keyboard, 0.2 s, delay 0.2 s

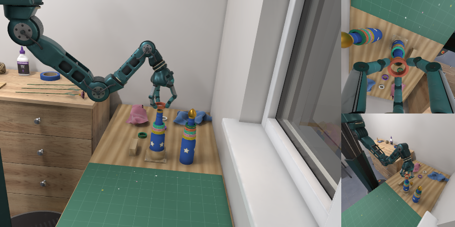R 0 490 1231, 0 100 0, -98 0 20, 45, tips 0 -30 152, 26 15 152, -28 16 152. Base. Camera 759, 4 40 92, 100 -9 0

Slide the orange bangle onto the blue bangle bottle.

> f16 x15
